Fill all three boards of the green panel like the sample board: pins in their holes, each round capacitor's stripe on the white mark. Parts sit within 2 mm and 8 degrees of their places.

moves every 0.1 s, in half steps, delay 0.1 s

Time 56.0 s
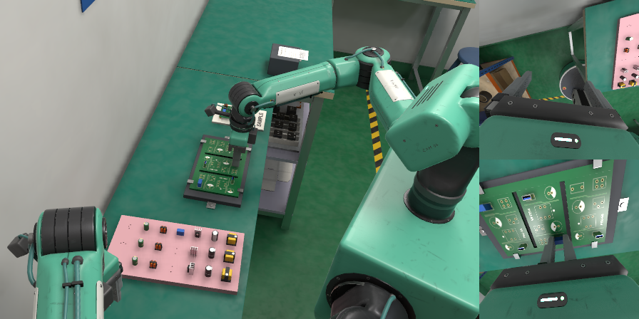C541 R523717504500600501515499599018e611649534 L460671347500600500550500587110e482638259

hold
R502492498
R502480498
R502464498
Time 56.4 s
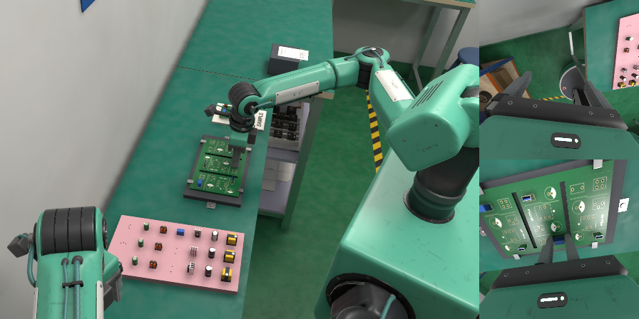C541 R523717504500600501515499599024e610649534 L459671348500600500550500587110e482638259

R500454494500504500500
R492460478500514500500
R477478452500530500500
R463494427500548500507e432492491
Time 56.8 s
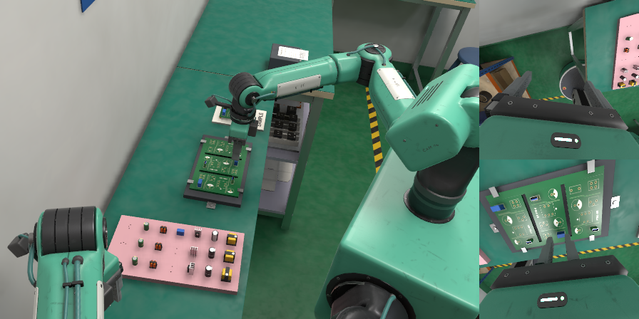C541 R523709502500600501520499598024e610646534 L460671348500600500550500587110e482638259

R453500407500562500500e410492483
R446498393500570500500
R446498389500572500500
R444498387498574500500
